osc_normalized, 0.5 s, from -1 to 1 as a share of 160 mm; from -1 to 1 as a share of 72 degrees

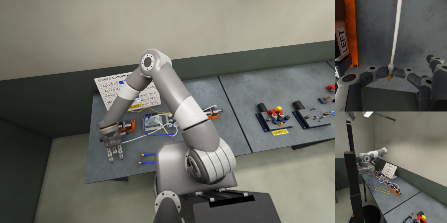R 280 475 61, -8 22 -97, -97 -24 3, 5, tips 0 -17 158, 30 95 176, 0 12 160, -30 95 176. Base. Head -7 62. Camera 4 149 981, 47 -6 -88, -13 -99 0

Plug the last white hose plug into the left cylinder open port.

[0.009, 0.078, -0.002, 0.000, 0.000, 0.000, 1.00, 0.000, -0.038, 0.019, 0.000, 0.004, -0.003, 0.000, 0.050, 0.033, 0.000, 0.002, 0.003, 0.000, 0.000, 0.000, 0.000, 0.000]
